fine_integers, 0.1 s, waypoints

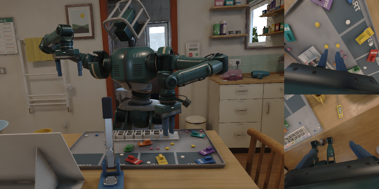R 351 -224 1111, 0 0 -100, 0 -100 0, 110. L 443 289 871, 0 0 -100, 82 -57 0, 24. Base. Camera 1239 435 1191, -94 -30 -19, -29 95 -5
35129,-22369,111143,-31413,-5,-15,11000,44311,28903,87098,27833,14538,-51,2430,0,0,0

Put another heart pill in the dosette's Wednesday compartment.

35142,-22372,111138,-31414,-4,-7,11000,50126,33821,86098,30509,7626,-9,2430,27,-28,0
